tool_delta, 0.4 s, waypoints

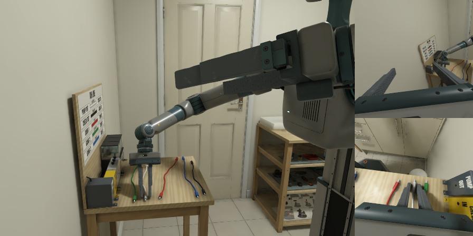R -126 513 837, 6 85 -52, -99 0 -11, 22. L 53 31 367, -78 23 58, 62 16 77, 128. Base. Camera 1380, 0 23 97, 100 0 0

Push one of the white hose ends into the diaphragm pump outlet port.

R499500501500500500478 L500501500500500500500 B500500500
